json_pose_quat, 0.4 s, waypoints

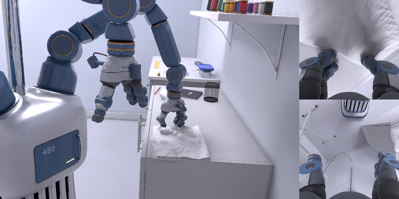R 490 -80 1121, 0 0 -100, 0 100 0, 115, tips 0 -72 116, 15 70 117, -15 70 117. L 336 466 874, -7 5 -100, -45 -89 -2, 50, tips 0 36 115, 15 -35 117, -15 -36 117. Camera 891 -589 1336, -51 81 -29, 84 55 5
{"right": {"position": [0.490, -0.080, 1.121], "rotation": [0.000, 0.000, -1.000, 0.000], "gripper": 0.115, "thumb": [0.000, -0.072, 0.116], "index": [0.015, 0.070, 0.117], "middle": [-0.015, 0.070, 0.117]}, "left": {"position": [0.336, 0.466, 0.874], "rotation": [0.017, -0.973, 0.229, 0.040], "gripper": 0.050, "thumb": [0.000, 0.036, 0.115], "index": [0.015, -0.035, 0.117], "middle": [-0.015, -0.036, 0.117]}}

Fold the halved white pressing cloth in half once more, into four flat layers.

{"right": {"position": [0.490, -0.080, 1.120]}, "left": {"position": [0.334, 0.467, 0.870], "rotation": [0.011, -0.968, 0.245, 0.043], "gripper": 0.048, "thumb": [0.000, 0.037, 0.116], "index": [0.015, -0.036, 0.118], "middle": [-0.015, -0.035, 0.117]}}
